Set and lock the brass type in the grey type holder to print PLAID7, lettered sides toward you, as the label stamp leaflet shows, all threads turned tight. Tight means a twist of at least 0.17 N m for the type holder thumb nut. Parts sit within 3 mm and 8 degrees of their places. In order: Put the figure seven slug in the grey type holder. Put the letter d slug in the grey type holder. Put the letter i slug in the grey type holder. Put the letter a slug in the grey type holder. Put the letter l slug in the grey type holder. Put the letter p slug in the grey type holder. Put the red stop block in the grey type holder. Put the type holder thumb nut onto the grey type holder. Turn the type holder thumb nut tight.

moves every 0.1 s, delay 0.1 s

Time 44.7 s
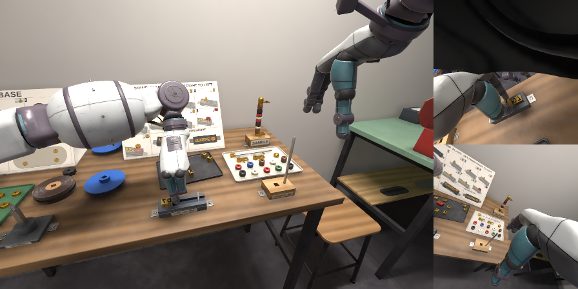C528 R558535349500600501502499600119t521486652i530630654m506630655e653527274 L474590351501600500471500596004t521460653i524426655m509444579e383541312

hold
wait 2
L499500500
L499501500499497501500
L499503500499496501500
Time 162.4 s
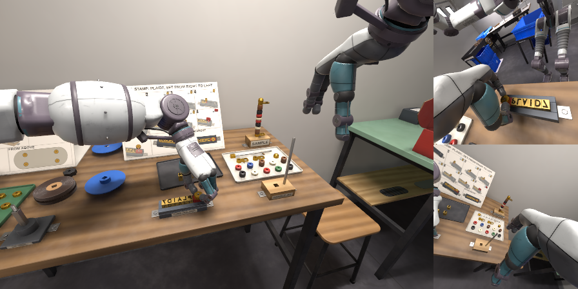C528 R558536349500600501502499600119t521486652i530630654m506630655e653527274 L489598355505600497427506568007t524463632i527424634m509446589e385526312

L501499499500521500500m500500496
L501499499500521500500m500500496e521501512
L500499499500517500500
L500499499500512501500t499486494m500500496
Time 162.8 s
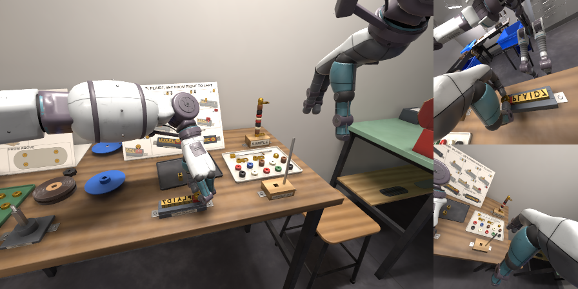C528 R558536349500600501502499600119t521486652i530630654m506630655e653527274 L490597355504600496447506585007t526463633i527425635m509446584e392527316

L500500499500507501500
L500500500m500499497
hold
L500500500500501500500
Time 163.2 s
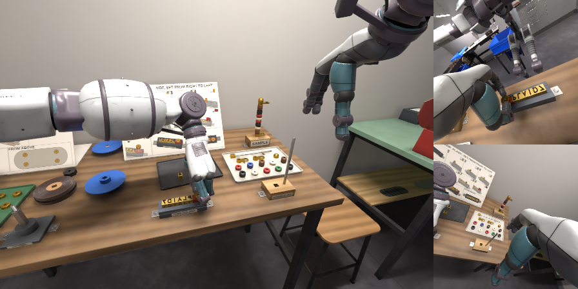C528 R558536349500600501502499600119t521486652i530630654m506630655e653527274 L490597355503600496457505590007t527463633i527425635m509446580e395527318

hold
hold
L500500500500507500500
L500500499500514500500e513498506
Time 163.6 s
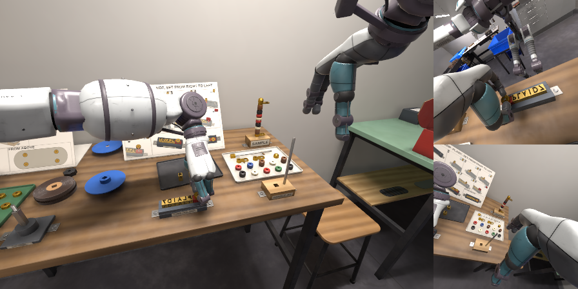C528 R558536349500600501502499600119t521486652i530630654m506630655e653527274 L490597355503600496458505591008t527463633i527425635m509445579e395527318

L500500499500515500500
L501500500500511500500
hold
L500500500
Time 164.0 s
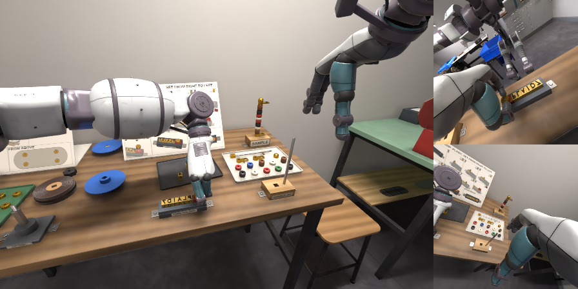C528 R558536349500600501502499600119t521486652i530630654m506630655e653527274 L490597354502600496474505596008t528463633i527425635m509445579e399527320

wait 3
Lt497485493m500499499
hold
hold
Lt498492497i501507497
Lt501500500i500501500m500501501
Lt500501500i500499500
Lt500501500
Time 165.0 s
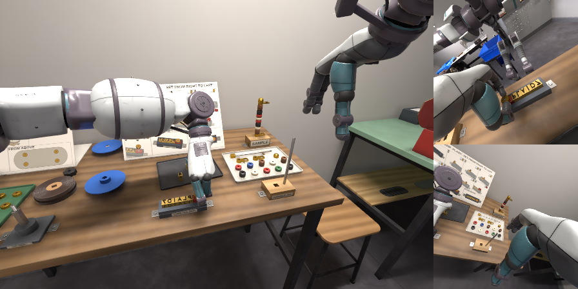C528 R558536349500600501502499600119t521486652i530630654m506630655e653527274 L490597354502600496474505596009t528463633i527425635m509444579e399527320

L499501500500501500500t499501500i500499500
Lt499501500
Lt499505500i499495500
Lt498506500i499492499m500501506
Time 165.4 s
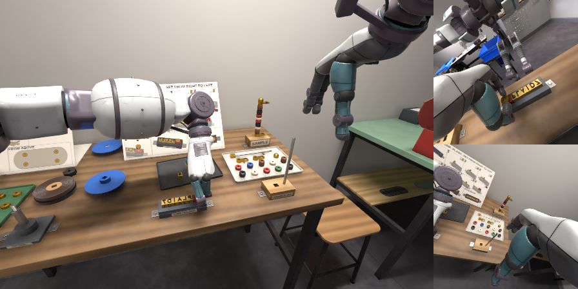C528 R558536349500600501502499600119t521486652i530630654m506630655e653527274 L489597354502600496475505597011t528465634i527423635m509445579e399527320

Lt498503500m500502509
Lt498499500i500497500m500501509
Lm500499507
Lt499498500m500499505
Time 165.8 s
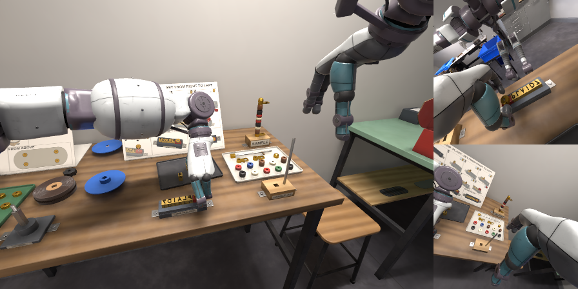C528 R558536349500600501502499600119t521486652i530630654m506630655e653527274 L489597354502600496475505597018t525469634i526415635m509447588e399527320

Li500501500
hold
hold
L500497500t499504500i499496500
L500493500t500508500i499492500
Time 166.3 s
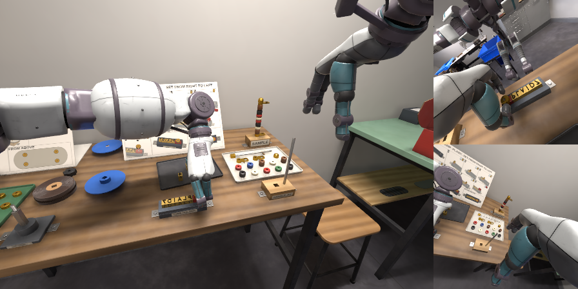C528 R558536349500600501502499600119t521486652i530630654m506630655e653527274 L489597354502600496475505597016t525468634i526416635m509446593e399527320

L500486500t499510504i498490504
Re500501500 L500481500500499500500t498511509i497489509e500489498
L499476498500496501500t496510514i497491513e496485496
L499473496501492501500t498509514i498493513e490484492
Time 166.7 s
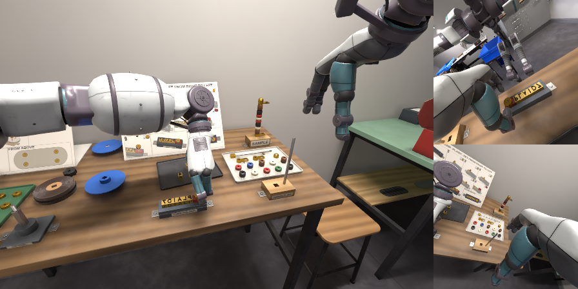C528 R558536349500600501502499600119t521486652i530630654m506630655e653527274 L489593354502600496475505597029t524476636i524407638m509446593e399525319

L498472493501488501500e484485489
L497469492501486500500i500498504e482482487
L497470490501485500500t500503501e480483485
L497472489501484501500t500501500e479485484
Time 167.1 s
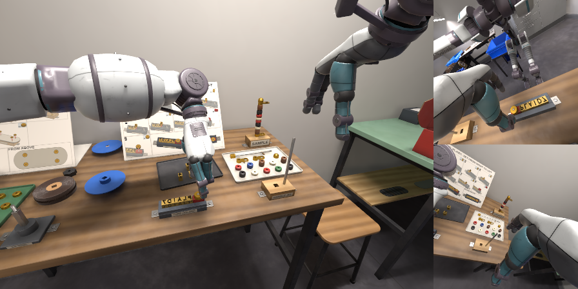C528 R558536349500600501502499600119t521486652i530630654m506630655e653528274 L489581352501600498460503592045t521487652i521398653m509446593e394518315

L498475491501484501500e480486484
L498478493501486500500e484486486
L498485494501490500500
L498490496501493500500
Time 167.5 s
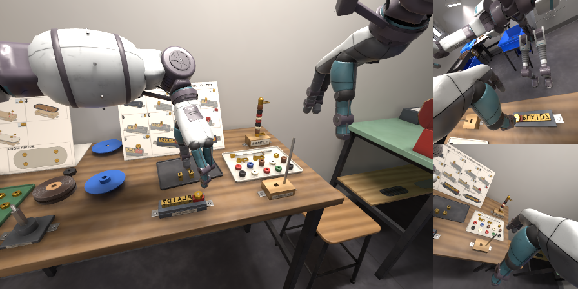C528 R558535349500600501502499600119t521486652i530630654m506630655e653528275 L488570348500600500441501581046t521488652i521397653m509446593e386511309

L499496498
L500499500
hold
hold
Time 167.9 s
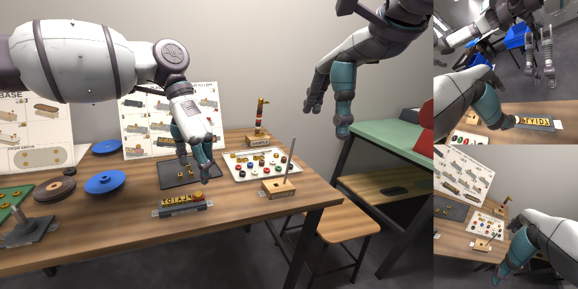C528 R558535349500600501502499600119t521486652i530630654m506630655e653528275 L487567347500600501436500577046t521488652i521397653m509446593e384509307

hold
hold
hold
hold
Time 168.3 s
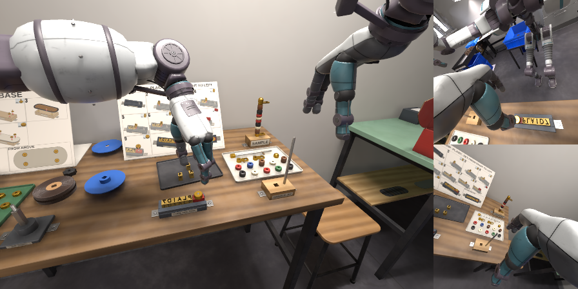C528 R558535349500600501502499600119t521486652i530630654m506630655e653528275 L487567347500600501436500577046t521488652i521397653m509446593e384509307

hold
hold
hold
hold
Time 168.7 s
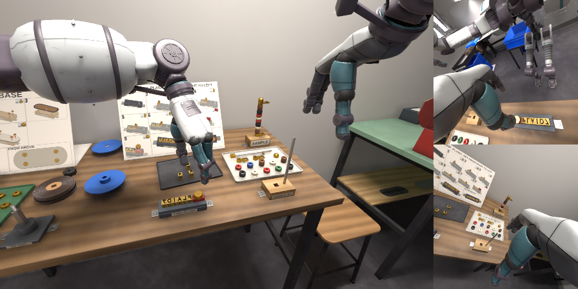C528 R558535349500600501502499600119t521486652i530630654m506630655e653528275 L487567347500600501436500577046t521488652i521397653m509446593e384509307

done
